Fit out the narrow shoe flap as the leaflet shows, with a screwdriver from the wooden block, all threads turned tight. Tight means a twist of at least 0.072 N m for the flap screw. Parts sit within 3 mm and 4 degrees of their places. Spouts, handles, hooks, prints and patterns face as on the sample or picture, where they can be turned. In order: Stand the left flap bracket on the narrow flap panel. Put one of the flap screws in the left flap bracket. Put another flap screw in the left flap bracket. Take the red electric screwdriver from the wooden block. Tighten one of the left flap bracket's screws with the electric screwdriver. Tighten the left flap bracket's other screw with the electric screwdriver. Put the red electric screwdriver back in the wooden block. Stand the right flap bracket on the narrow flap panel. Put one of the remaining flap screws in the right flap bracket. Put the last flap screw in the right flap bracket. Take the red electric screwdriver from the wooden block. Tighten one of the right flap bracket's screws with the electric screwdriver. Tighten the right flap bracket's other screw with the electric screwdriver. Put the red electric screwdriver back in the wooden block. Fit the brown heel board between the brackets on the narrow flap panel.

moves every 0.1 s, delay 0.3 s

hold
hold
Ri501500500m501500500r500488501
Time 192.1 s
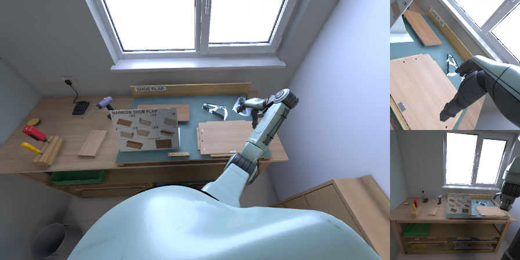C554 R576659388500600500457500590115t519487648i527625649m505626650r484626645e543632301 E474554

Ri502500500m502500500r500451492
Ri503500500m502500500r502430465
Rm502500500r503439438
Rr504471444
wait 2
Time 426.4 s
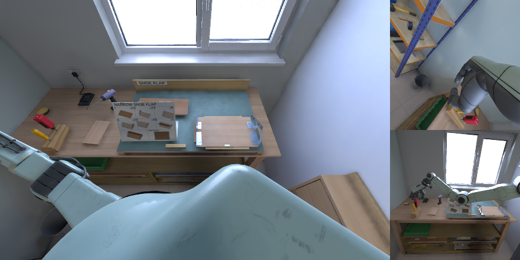C555 R302626306489598515406494467007t523538629i524575631m508552589r487548579e405606279 E448555

B552501521
R499501499 B556501520
B558501520
B558501521
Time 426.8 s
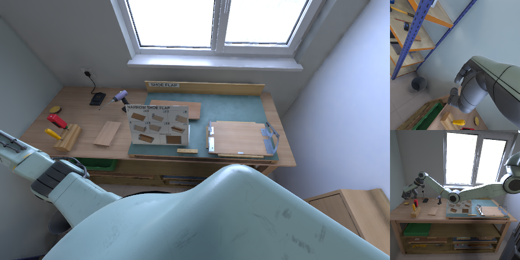C555 R302627306489598514406494467007t523538629i524575631m508552589r487548579e406606279 E448555

B557501521
B554501521
B550501519
R501498499 B544501516
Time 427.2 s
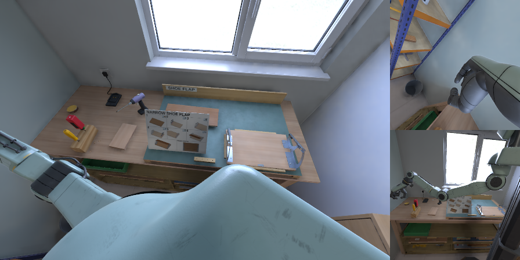C555 R302627305489598514406494467007t523538629i524575631m508552589r487548579e407606279 E448555

B537500513
B528500509
B519500508
B510500505
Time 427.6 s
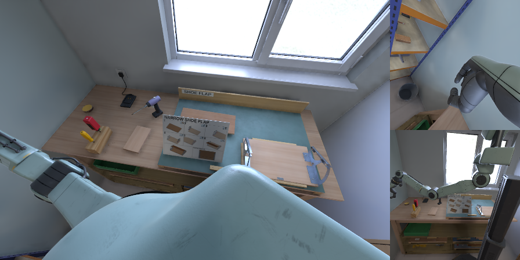C555 R302627306489598514406494467007t523538629i524575631m508552589r487548579e407606279 E448555

R503498498 B503500498
B500500490
B501500482
B503500474
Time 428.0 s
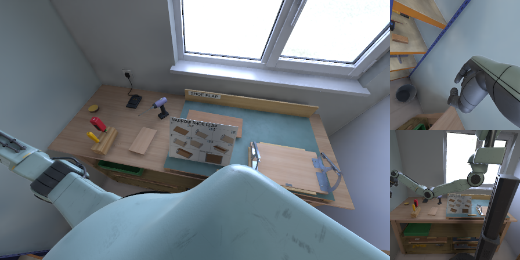C555 R302627306489598514406494467007t523538629i524575631m508552589r487548579e407606279 E448555

R499501504 B505500466
B506500460
B506500454
R502499500 B507500449
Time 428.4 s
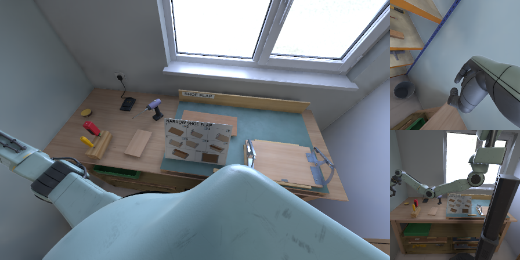C555 R302627306489598514406494467007t523538629i524575631m508552589r487548579e407606279 E448555

B508500444
R501500501 B508500440
B508500437
B509500435
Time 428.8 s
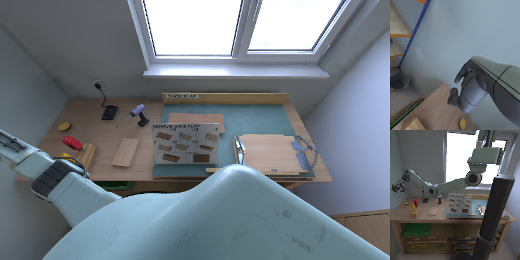C555 R302627306489598514406494467007t523538629i524575631m508552589r487548579e406606280 E448555

B509500435
R501499500 B509500435
B509500436
B508500439
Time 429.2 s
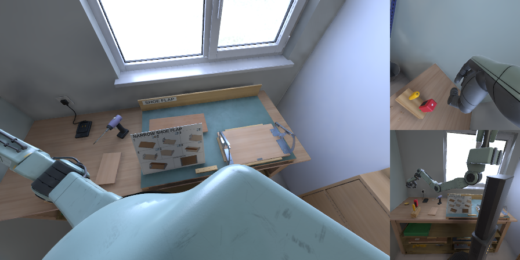C555 R302627306489598514406494467007t523538629i524575631m508552589r487548579e407606279 E448555

B508500443
B508500447
B507500452
R500500499 B505500458
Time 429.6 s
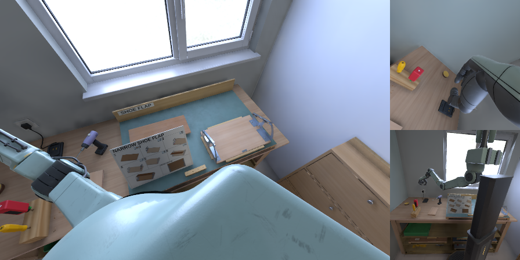C555 R302627306489598514406494467007t523538629i524575631m508552589r487548579e407606279 E448555

B505500465
R500499498 B504500473
B503500481
R499500498 B501500489
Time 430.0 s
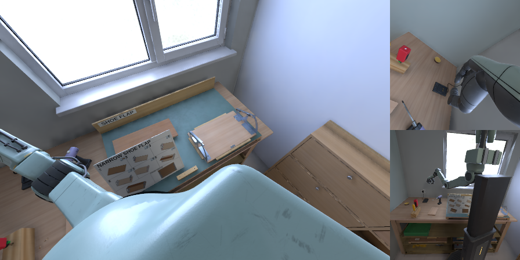C555 R302627306489598514406494467007t523538629i524575631m508552589r487548579e407606279 E448555

hold
hold
hold
R500500500
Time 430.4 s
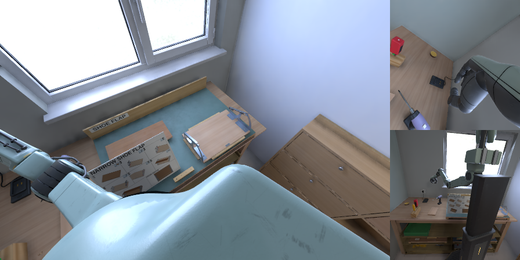C555 R302627306489598514406494467007t523538629i524575631m508552589r487548579e407606279 E448555

hold
hold
hold
hold
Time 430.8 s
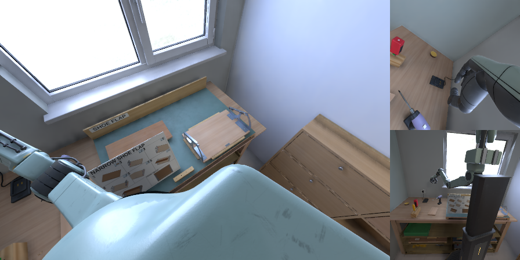C555 R302627306489598514406494467007t523538629i524575631m508552589r487548579e407606279 E448555

R500502500
R500507500e500508500
R500514500e500515500
R500520500e500520500
R500525500e501522500
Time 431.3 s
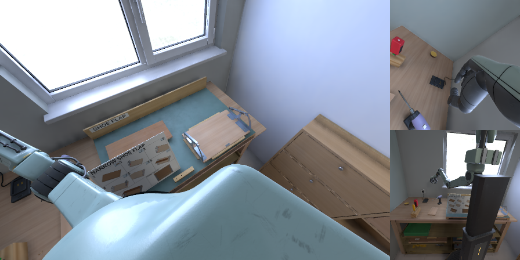C555 R302627306489598514406494467007t523538629i524575631m508552589r487548579e406607279 E448555

R500525500e501522500
R500520500e500520500
R500518500e500520500
R500520500e500521500
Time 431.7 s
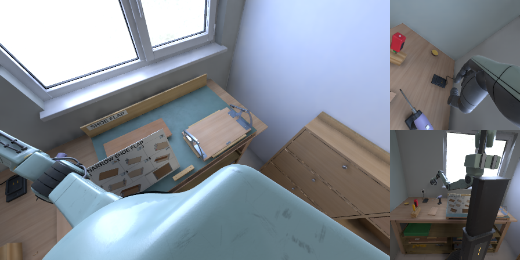C555 R302629306489598514406494467007t523538629i524575631m508552589r487548579e407608279 E448555

R500521500e500521500
R500521500e500521500
R500521500e500521500
R501521500e500521500
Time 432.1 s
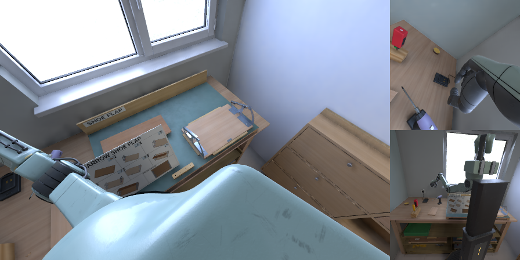C555 R302628306489598514406494467007t523538629i524575631m508552589r487548579e407608279 E448555

R501519500e500520500
R500518500e500519500
R500515500e499517501
R500509500e499512501
